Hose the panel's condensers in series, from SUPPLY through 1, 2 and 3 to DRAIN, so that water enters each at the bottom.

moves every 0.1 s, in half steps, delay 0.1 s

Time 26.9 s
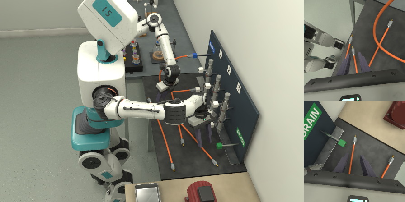C542 R575809512520595476413506451047e527713470 L518810598479595524575500566032e508707642

R505518494 L496518505498498499500
R501506498498500499500
R500500500 L500500500
hold
R500502500 L500502500
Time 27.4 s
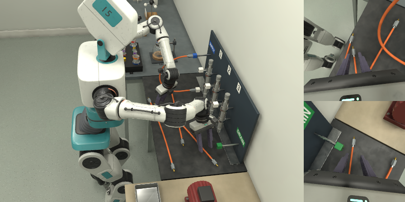C542 R576814510519595475412505453047e527715471 L518814599479595522573500569032e508710643

R508516496 L494510505
R513532492 L490520510
R513538490 L490528510
R509538492e502528497 L491530508
R506528492e502532494 L494524505
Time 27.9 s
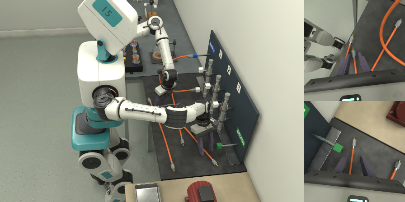C542 R578818509519595475412505453047e528719472 L516817600479595522573500569032e509712644

R500518493e498524489 L498516506
R484508488 L506508509
R466504482 L510502513
R460500477 L508500509
R464500475
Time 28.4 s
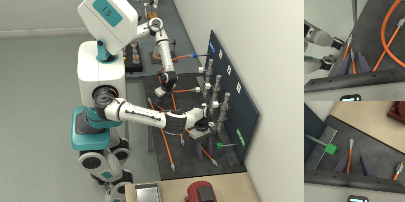C542 R575824506519595475412505453047e527723467 L516822603479595522573500569032e509714645

R493500472 L500508500
R523502470 L500514500
R537504458 L500514500
R533504450 L501510498
R520504463
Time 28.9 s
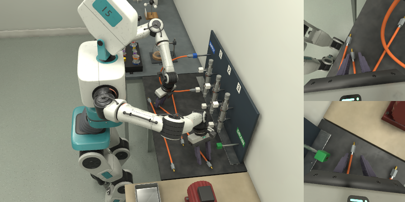C542 R574824499519595475412505453048e524723461 L517824603479595522573500569032e509715645

hold
hold
R501502498
R501502498500500500460 L502500501500500500468
R501502498500500500460
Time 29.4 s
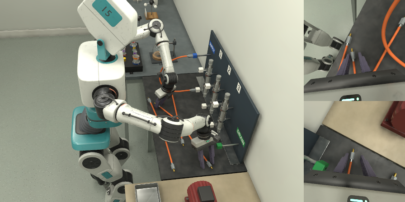C542 R578824493519595475412505453047e523724459 L517825603479595522573500569032e509716644

R500502500501500498460
hold
hold
R502502501500500500474
hold
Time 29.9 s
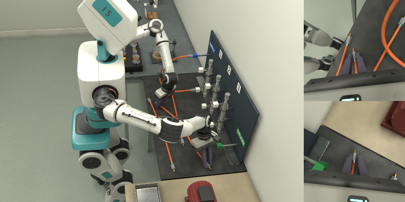C542 R578825492519595476412505453017e523724459 L517825603479595522573500569017e509716644

hold
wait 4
R500478500 L500478497
R500452497500498500500 L501452496500504500500
R498428499501490498500 L500430497500516497500
R493420502504484498500e474458471 L497420498500530497500
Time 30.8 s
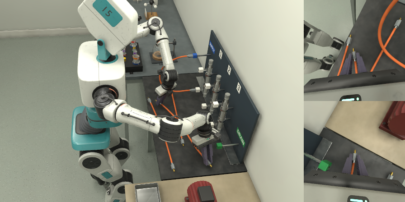C542 R578818492520595476413506452017e522721457 L517818603480595523575500567016e508713645

R491424506504480498500 L498420499500536497500
R488434509504480498500 L499430502501538498500e479450504
R489446514504480498500 L498438503501538498500e478456506
R487454518504480498500 L498440503498536499500e476462512
R483462522504478498500 L496442505498536499500
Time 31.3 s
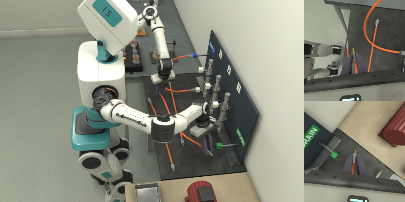C542 R575800495526595484423510436017e514713449 L516798603492596527593497537016e502699647

R480466527506478499500 L498444506500538497500
R477472530506480499500 L498450506500538497500
R476478532504480498500 L498454506500536497500
R477488538504480498500 L498460506498536496500
R478494543506480499500 L498464506498536496500
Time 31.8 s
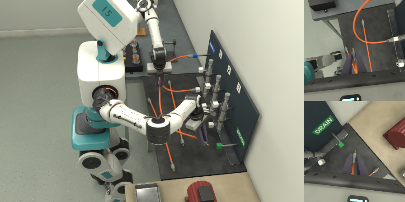C542 R569792503530595494438515423017e510710445 L516784604504596526600495503016e495691653

R481498548506480499500 L498468509500538497500
R483498552506478499500 L501470508500538497500
R487500558506478499500 L509472512500536497500
R488500563507480498500e516492522 L520476513500536497500e471500528
R487502568505480496500 L535478516500538497500e473504530
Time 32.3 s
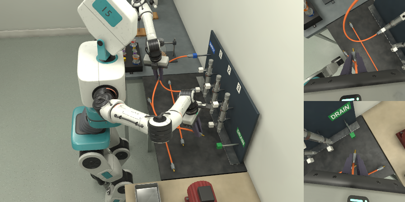C542 R565791515532595503453519414017e512710447 L516776607515596522595491471016e488690661

R487504570505478496500 L544482518500538497500
R488510573506478499500 L548486519498536496500
R488516576506480499500 L551490518498536496500
R487518578507480498500 L551490516498538496500
R488520576505478496500 L549492514500538497500
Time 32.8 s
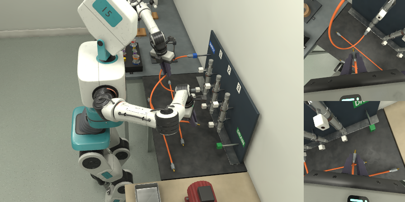C542 R561794537532594515473524407017e519709457 L530772612525596513577488438016e482694670

R490522577505478496500e527506548 L548494513501538496500
R491522578507480498500 L546496515499538494500
R493520580506480499500 L548498516498538496500
R494520578507478498500 L549500514498538496500e492518514
R499522574505478496500 L549500512499538494500
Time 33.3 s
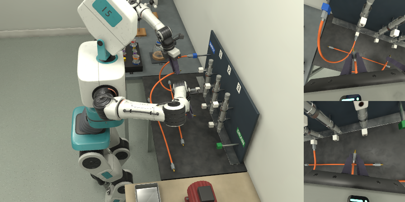C542 R559799556530592524490528405017e526712470 L541770615531595503553485416016e479700675

R502524571505480496500 L544500511501538496500
R507526570507480498500 L544500511500538497500
R516526569507480498500 L547500510498534496500
R527520560504486498500 L548500509498524496500
R537514548501492498500 L545500506500514497500
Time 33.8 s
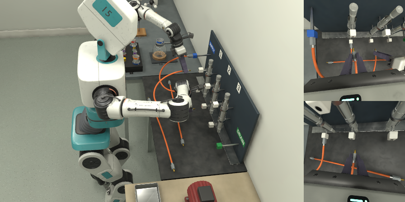C542 R561806576526590534510533406017e531719483 L554771618533594490521483404016e479705678

R538508526 L538500506501506498500
R530502510 L529500504
R516498502 L514500501
L504498501500500500500
L500498500
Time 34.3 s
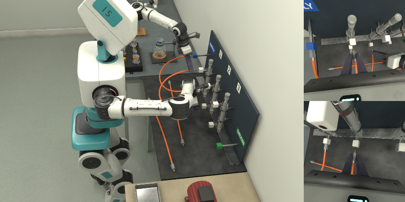C542 R569808583526590536513534407017e533723490 L563771619533594488514483403016e483706675

hold
hold
hold
R504498501 L504500501
R512498501 L512500501
R513500502 L513502500
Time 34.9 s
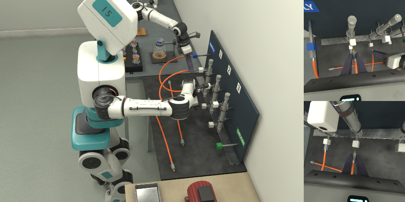C542 R570808583526590536513533407017e533723490 L564770620533594488514483402016e483706675

R509500502 L512500501
R509500502 L510500503
R510500503 L510500503
L507500500
R504500501 L504500501
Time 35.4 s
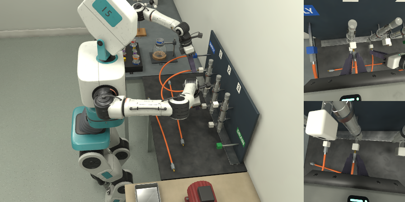C542 R572808583525590536513533407017e533724491 L567771620532594488514483403016e485707674

Le498494499
hold
hold
R504500501 L515498504500500497500
R507500500 L526498505501500496500
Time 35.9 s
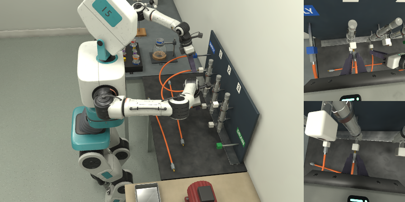C542 R572808583526590536513533407017e533724491 L567771620532594488514483403016e485706673

R509500502 L537496508502498491500
R509500502 L541494508501498488500
R510500503 L544494511500498487500
R513500502 L542492511
R519498502502500497500 L537492510
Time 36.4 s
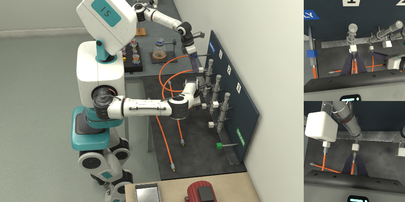C542 R573808583525590535513533407017e533725492 L569771620533594488513483402017e487707672

R527496500502502494500 L536492509
R541494498502504491500 L521496506500498493500
R553492500503504490500e499490504 L509498502500498497500
R552490497503504490500e499488504 L504498501501498498500
R552490497501506488500e499494502 L506500499500498500500
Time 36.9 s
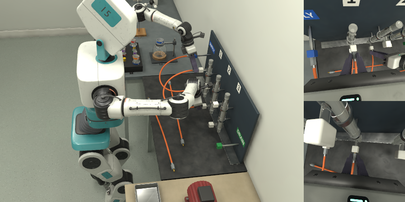C542 R575808584525590536514534407017e533725492 L569771620533594488513483402017e487707672

L506500499500500500500
R544490495
R527494498502504491500 L503500500
R508496499501502496500 L500500500
R501498498501500498500 L497500500
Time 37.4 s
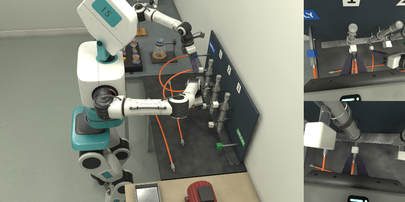C542 R575808584525590536513533407017e533724493 L569771620533594488514483402017e487707672

R496498499 L496500499
R494500498
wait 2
R496500499500500500523 L496500499500500500523
L498500499
R498500499
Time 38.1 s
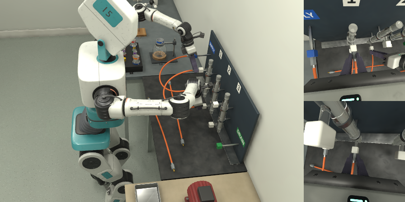C542 R575808584526589536513534407017e533724492 L569771620533594488514483402017e486707673

R498498499 L498498499
R494488495 L496494502
R486478489499502502500 L492486501
R479462482497510500500 L487478500
R470448470496520502500 L484470498500498500500e492482501
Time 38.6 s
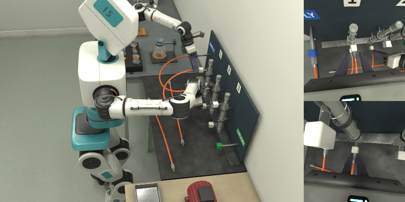C542 R575808584526590536513534407017e533724492 L569770621533594488514483403040e486706673

R468454463495528504500 L482470494500494500500
R468480463492534507500 L486482492500490503500
R465488464491536506500 L486488485500488503500
R462488464492536504500 L482490477502488501500
R460492463494538505500 L482494477502488501500
